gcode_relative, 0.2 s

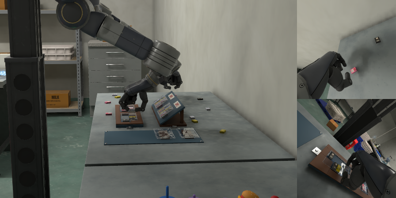R 264 44 37, -15 17 -97, -99 -1 16, 11, tips 18 29 107, 18 64 108, 7 45 65, -10 42 57, -21 41 53. L 493 551 31, 0 0 -100, -88 -47 0, 10, tips 17 -29 106, 18 -66 108, 6 -43 74, -10 -40 66, -22 -39 59. Base. Camera 191 -1601 407, 8 98 -19, 100 -8 0

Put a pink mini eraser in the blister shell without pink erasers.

T1 G91 G1 X0.5 Y-0.9 Z-0.6 A0.0 B0.0 C0.0 S0.0
T2 G91 G1 X-0.1 Y-1.5 Z0.5 A0.0 B0.0 C0.0 S10.4
